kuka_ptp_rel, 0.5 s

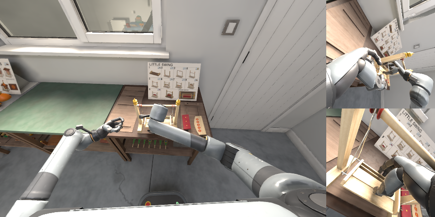R joints 34 20 -58 97 3 -82 71, 565 14 845, 3 0 -100, 100 -5 3, 44, tips 17 16 124, 26 77 125, 6 77 125, -13 40 67. L joints -9 38 1 100 123 -57 24, 483 211 902, -7 -98 16, -93 12 34, 17, tips 17 -23 107, 26 -69 109, 6 -44 74, -13 -41 66. Torso joints 664. Base. Camera 129 -3 1418, 67 -3 -74, -4 -100 0

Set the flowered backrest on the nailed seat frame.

R: PTP_REL {A1 0.66, A2 -0.34, A3 0.40, A4 -1.29, A5 0.58, A6 0.60, A7 -0.44}
R: GRIP(31.7)
R: SET_thumb({thumb_x 0.2, thumb_y 7.0, thumb_z -0.4})
R: SET_index({index_x -0.8, index_y -5.1, index_z -0.9})
R: SET_middle({middle_x 0.0, middle_y -4.5, middle_z -0.2})
R: SET_ring({ring_x 0.1, ring_y 0.1, ring_z -2.3})
L: GRIP(16.8)
